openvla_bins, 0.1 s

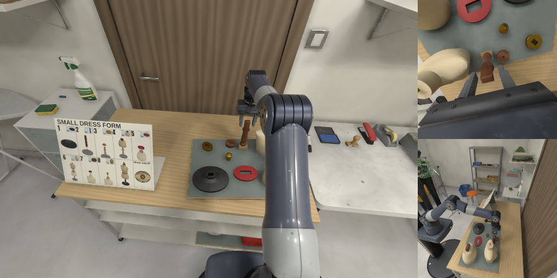R 180 -72 864, 0 70 72, -100 -1 0, 48. Base. Head 5 46. Camera 1555, 0 -69 -72

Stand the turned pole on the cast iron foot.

128 129 129 128 128 128 112 128 128 128 128 128
